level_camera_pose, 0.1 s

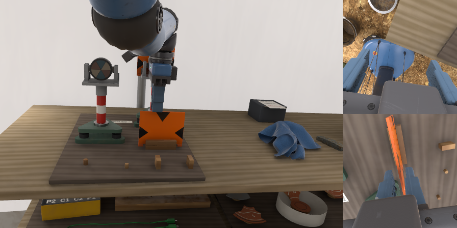R -24 209 731, -1 100 0, 17 0 -99, 20. L -423 123 533, 0 100 0, 92 0 38, 94. Base. Camera 348, 2 30 95, 100 -8 0
R494552433499600500517500401020 L394531383500600500592500538094 B500500500

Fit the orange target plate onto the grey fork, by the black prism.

R498556433499600500517500401020
